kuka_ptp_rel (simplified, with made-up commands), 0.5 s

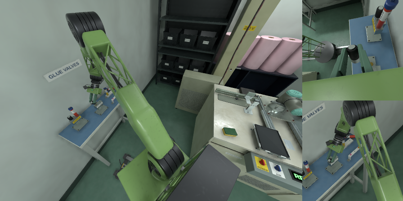R joints 0 48 102 41 64 29, 788 145 220, -37 59 -72, 85 53 0, 28. Torso joints 816. Base. Camera 1 142 877, 52 -45 -73, -65 -76 0

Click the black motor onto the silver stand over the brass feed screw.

PTP_REL {A1 6.45, A2 7.84, A3 1.93, A4 33.09, A5 14.13, A6 -8.41}
GRIP(17.2)
